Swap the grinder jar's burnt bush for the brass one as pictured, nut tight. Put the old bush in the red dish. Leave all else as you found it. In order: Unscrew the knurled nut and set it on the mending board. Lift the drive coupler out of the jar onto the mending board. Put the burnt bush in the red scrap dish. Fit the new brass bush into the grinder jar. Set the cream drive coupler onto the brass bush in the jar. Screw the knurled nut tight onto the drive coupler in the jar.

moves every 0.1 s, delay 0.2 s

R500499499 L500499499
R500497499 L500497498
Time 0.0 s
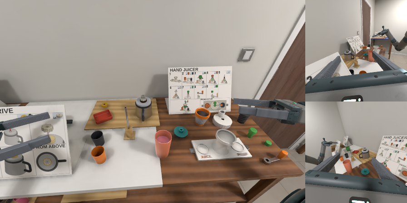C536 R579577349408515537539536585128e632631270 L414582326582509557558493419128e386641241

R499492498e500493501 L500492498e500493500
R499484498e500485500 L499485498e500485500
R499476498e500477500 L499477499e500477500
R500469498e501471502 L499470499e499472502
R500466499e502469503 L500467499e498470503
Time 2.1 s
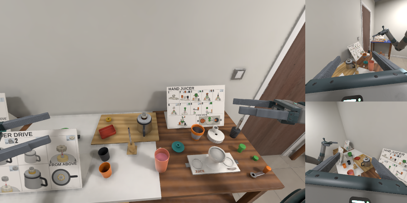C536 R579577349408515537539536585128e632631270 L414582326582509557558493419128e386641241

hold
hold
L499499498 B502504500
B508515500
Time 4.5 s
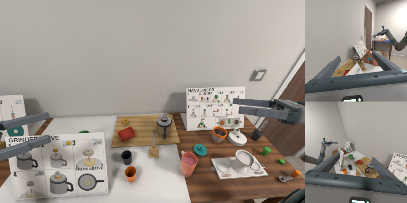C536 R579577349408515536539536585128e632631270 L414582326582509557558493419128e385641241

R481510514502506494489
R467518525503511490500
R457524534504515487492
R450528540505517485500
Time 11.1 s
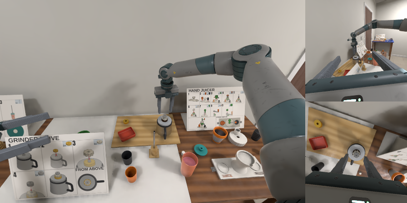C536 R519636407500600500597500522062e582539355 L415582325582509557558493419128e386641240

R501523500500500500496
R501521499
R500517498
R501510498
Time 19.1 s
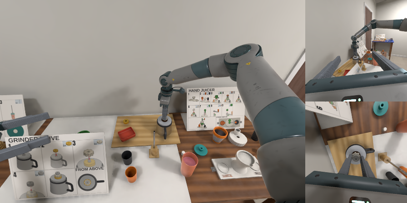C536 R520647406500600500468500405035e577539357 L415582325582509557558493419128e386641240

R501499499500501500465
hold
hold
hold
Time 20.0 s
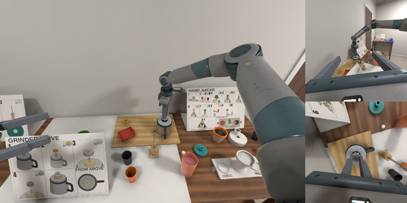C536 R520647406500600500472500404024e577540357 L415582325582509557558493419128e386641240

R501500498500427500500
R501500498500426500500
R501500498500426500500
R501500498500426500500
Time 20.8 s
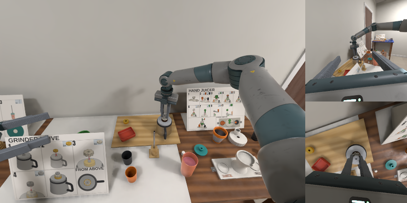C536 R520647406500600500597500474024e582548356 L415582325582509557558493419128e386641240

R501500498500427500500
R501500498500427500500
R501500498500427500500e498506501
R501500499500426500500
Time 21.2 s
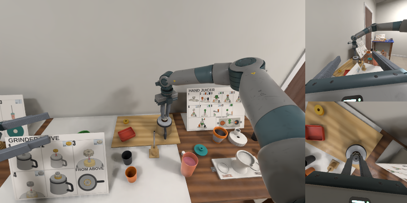C536 R520647406500600500584500554024e583550356 L415582325582509557558493419128e386641240

R501500499500426500500
R501500499500426500500
R501500498500426500500
R501500498500427500500e497504501
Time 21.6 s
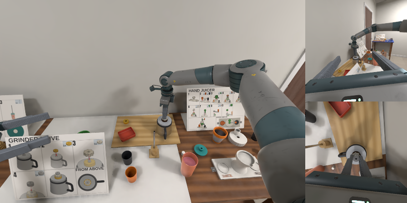C536 R520647407500600500517500599024e584551356 L415582325582509557558493419128e386641240

R501500498500427500500
R501500499500427500500
R501500499500426500500
R501500499500426500500
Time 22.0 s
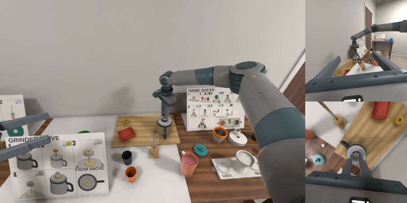C536 R520647406500600500439500579024e584553356 L415582325582509557558493419128e386641240

R501500499500426500500e497505501
R501500499500426500500
R501500499500427500500
R501500499500439500500
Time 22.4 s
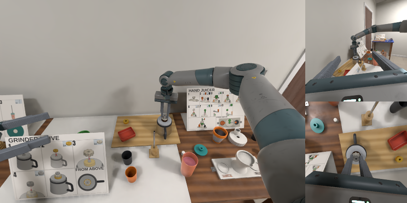C536 R520647407500600500402500519024e584554356 L415582325582509557558493419128e386641240

R501500499500461500500
hold
hold
hold
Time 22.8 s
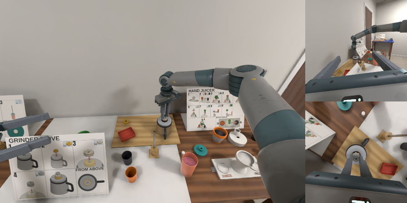C536 R520647407500600500419500442024e585556356 L415582325582509557558493419128e386642240

hold
R501500498500500500511
R501499498500504500500
R500498499500523500500e496497501 Le500500502
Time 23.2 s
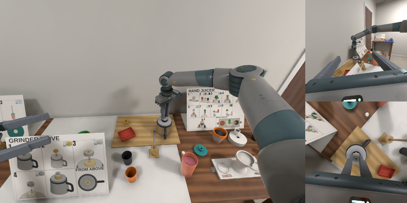C536 R520647407500600500422500437024e585556356 L415582325582509557558493419128e386642240

R500498499500545500500
R500498499500562500500
R500498499500570500500
R500498499501573500500e496497501
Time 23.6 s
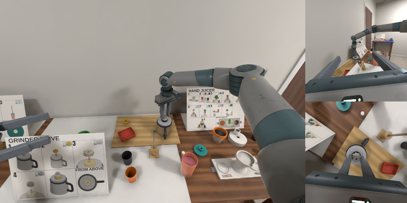C536 R520647406500600500415500448035e584555356 L415582325582509557558493419128e386642240

R500499499501574500500
R500499499501574500500
R500499498500573500500e495497501
R500499499500573500500
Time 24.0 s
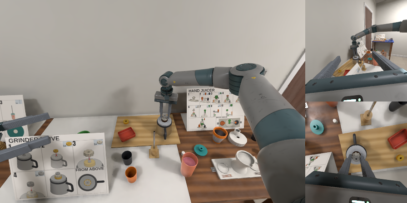C536 R520647406501600500402501522035e584554356 L415582325582509557558493419128e386641240

R500499499500573500500
R500499499500573500500
R500498499501573500500e497496500
R500498499501574500500
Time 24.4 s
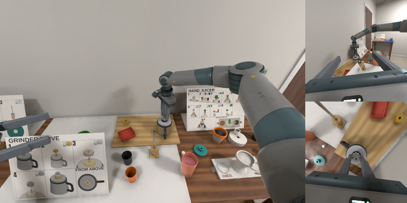C536 R520647406501600500459501591035e583553356 L415582325582509557558493419128e386642240

R500498499501574500500
R500499498500574500500e496495500
R500499498500573500500
R501499499500573500500
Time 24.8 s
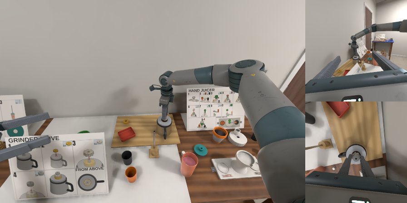C536 R520647407501600500540500592035e583551356 L415582325582509557558493419128e386641240

R501499499501573500500
R501499499501573500500e494493501
R501499498500574500500
R500499498500574500500
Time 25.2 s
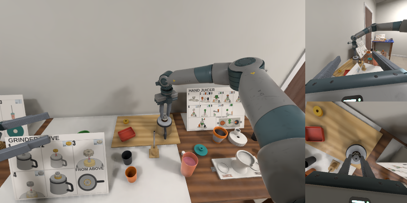C536 R520647406500600500594500533035e582549356 L415582325582509557558493419128e386641240

R500499499500574500500
R500499499500573500500
R500499499500573500500
R500499499500573500500e492493501
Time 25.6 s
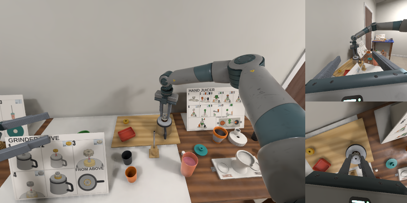C536 R520647406500600500592500462035e581547357 L415582325582509557558493419128e386641240

R500499499500573500500
R500499499500573499500
R501498498500570499500
R501499499500551500500
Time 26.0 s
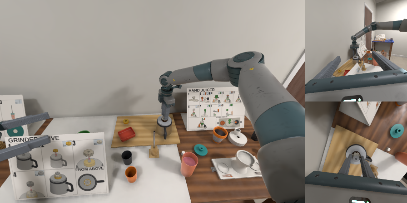C536 R519647406500600500525500403035e580544357 L415582325582509557558493419128e386641240

hold
R500499499500511500500
R501498499500503500465
hold
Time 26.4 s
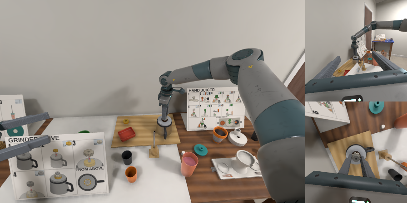C536 R520647406500600500463500407035e579542357 L415582325582509557558493419128e386641240

hold
hold
R500499498500496500500
R500499498500477500500
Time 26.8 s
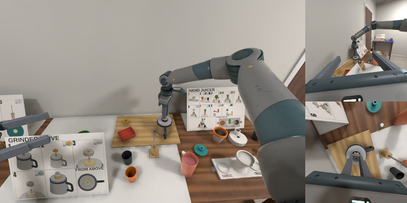C536 R520647406500600500461500408024e579542357 L415582325582509557558493419128e386641240

R500500498500455500500
R500500498500438500500
R500500498500430500500e500509501
R500500498500427500500
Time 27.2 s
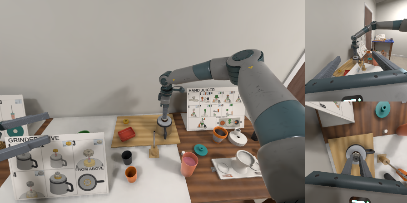C536 R520647406500600500489500401024e579543356 L415582325582509557558493419128e386641240

R500500498500426500500
R500500498500426500500
R500500498500427500500
R500500498500427500500e499508501
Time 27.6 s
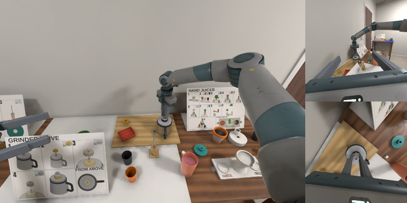C536 R520647407500600500565500424024e581546357 L415582325582509557558493419128e386641240

R500500498500427500500
R500500498500426500500
R501500498500426500500
R501500498500426500500
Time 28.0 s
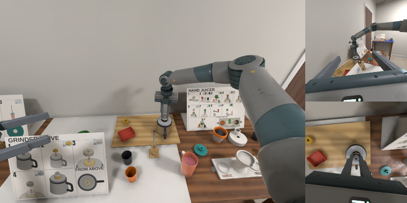C536 R519646407500600500600500496024e582548356 L415581325582509557558493419128e386641240

R501500498500426500500e498505501
R501500498500427500500
R501500498500427500500
R501500498500426500500
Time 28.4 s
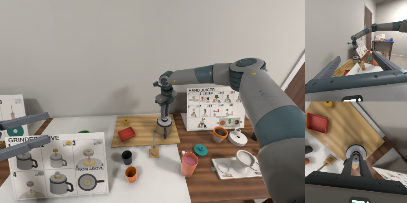C536 R520646406500600500571500571024e583550356 L415581325582509557558493419128e386641240

R501500498500426499500
R501500498500426499500
R501500498500427500500e497504501
R501500499500427500500
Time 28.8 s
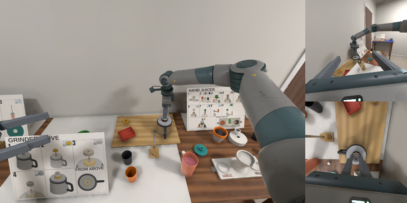C536 R520646406500600500506500600024e584551356 L415581325582509557558493419128e386641240

R501500499500427500500
R501500499500426500500
R501500499500426500500
R501500499500426500500e497504501
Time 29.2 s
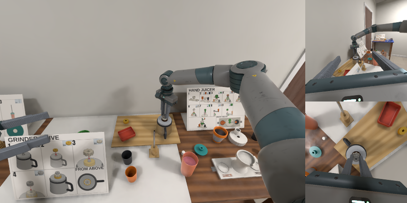C536 R520646407500600500424500565024e584552356 L415581325582509557558493419128e386641241

R501500499500426500500
R501500499500427500500
R501500499500430500500
R501500499500450500500
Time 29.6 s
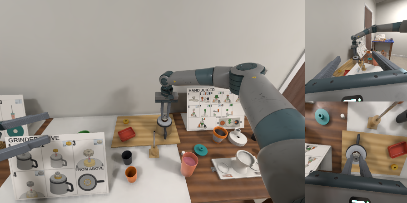C536 R520647407500600500401500487024e584554356 L415582325582509557558493419128e386641241

R501500499500472500500
R500500499500489500500
hold
hold
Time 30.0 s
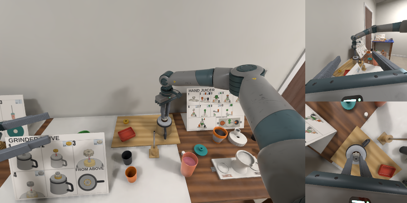C536 R520647407500600500421500438024e585555356 L415582325582509557558493419128e386641240

hold
R501499499500500500511
R501499499500504500500
R500498499500524500500
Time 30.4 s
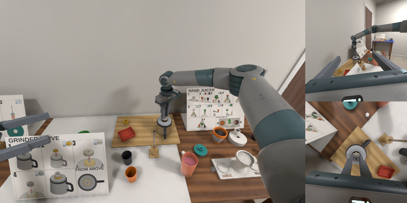C536 R519647407500600500423500436025e585555356 L415582325582509557558493419128e386641240

R500498498500546500500e496497501 Le500500501
R500498498500563500500
R500498498500570500500
R500498499501572500500
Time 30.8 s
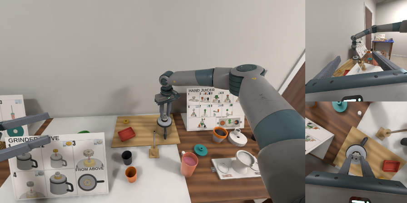C536 R520647406500600500407500462035e585555356 L415582325582509557558493419128e386641240

R500499499501573500500e496497501
R501499499500574500500
R500499499500574500500
R500499499500574500500e495498501
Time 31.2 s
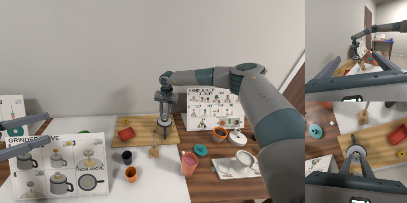C536 R520647406500600500409500541035e584554356 L415582325582509557558493419128e386641240

R500499499500573500500
R500499499500573500500
R500499499500573500500e494494501
R500499499501574500500
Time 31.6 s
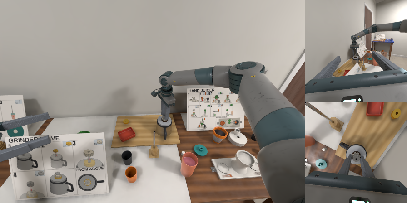C536 R520647406500600500469500595035e584553356 L415582325582509557558493419128e386641240

R501498499501574500500
R500499498501574500500
R501499498500574500500
R500499499500573500500
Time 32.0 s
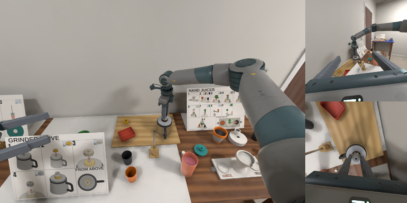C536 R520646406500600500549500587035e583550356 L415582325582509557558493419128e386641240

R500499499500573500500e494495501
R500499499500573500500
R501499499500574500500
R501499498500574500500
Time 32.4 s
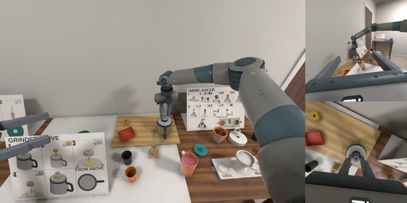C536 R519647406500600500597500523035e582549356 L415582325582509557558493419128e386641240

R501498499500574500500
R500498499501573500500e492494502
R500498499500573500500
R500499498500573500500
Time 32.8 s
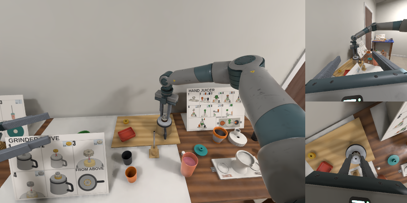C536 R520647406500600500583500444035e582548356 L415582325582509557558493419128e386641240

R500499498500574500500e492493501
R500499499500574499500
R500499499500570500500
R501499499500551500500
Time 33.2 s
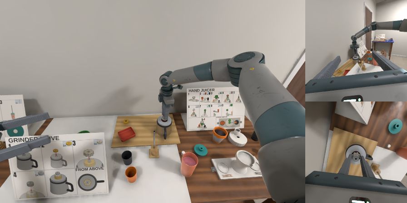C536 R520647406500600500514500401035e581545356 L415582325582509557558493419128e386641240

R501499499
R501499498500511500500
R501499498500503500465
hold
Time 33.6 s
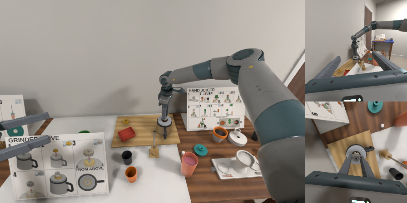C536 R520646406500600500461500408035e580542357 L415582325582509557558493419128e386641240

hold
hold
R500499499500496500500
R500499499500477500500
R500499499500455500500
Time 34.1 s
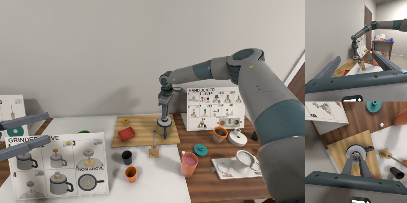C536 R520647406500600500460500408024e580542356 L415582325582509557558493419128e386641240

R500499499500438500500e499507501
R500499498500430500500
R500500498500427500500
R500500498500426500500
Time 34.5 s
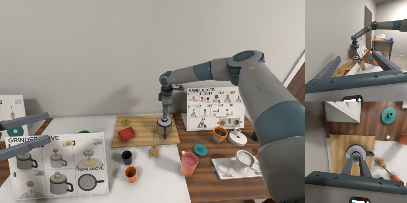C536 R520646406500600500498500400024e580544356 L415582325582509557558493419128e386641240

R500500498500426500500
R500500498500427500500
R500500498500427500500e499508501
R500500498500427500500
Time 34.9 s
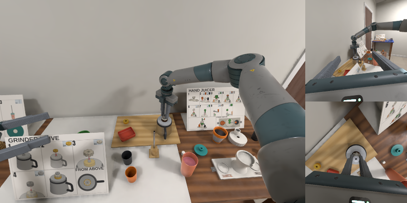C536 R520646406500600500579500438024e581546356 L415582325582509557558493419128e386641240

R500500498500426500500
R501500498500426500500
R501500498500426500500
R501500498500426500500e498506501
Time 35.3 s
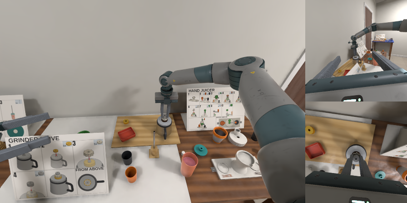C536 R519647407500600500599500516024e582549356 L415582325582509557558493419128e386641240

R501500498500427500500
R501500498500427500500
R501500498500427500500
R501500498500426500500
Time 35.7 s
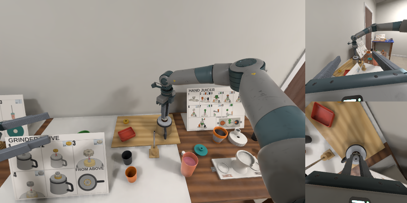C536 R520646407500600500555500584024e583550356 L415582325582509557558493419128e386641240

R501500498500426500500e498506501
R501500498500426500500
R501500499500426500500
R501500499500426500500
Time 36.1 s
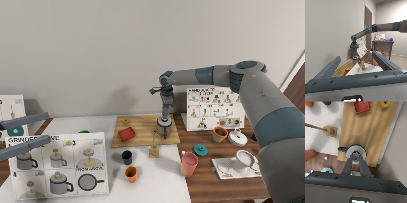C536 R519646406500600500475500597024e584552356 L415582325582509557558493419128e386641240

R501500499500427500500e497505501
R501500499500427500500
R501500499500427500500
R501500499500426500500
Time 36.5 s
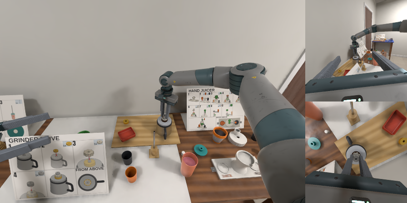C536 R519647406500600500412500547024e584554356 L415582325582509557558493419128e386642240

R501500499500426500500
R501500499500430500500e496503501
R501500499500450500500
R501500499500472500500
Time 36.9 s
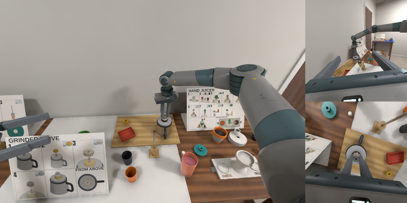C536 R520647406500600500406500467024e585555356 L415582325582509557558493419128e386641240

hold
hold
hold
hold
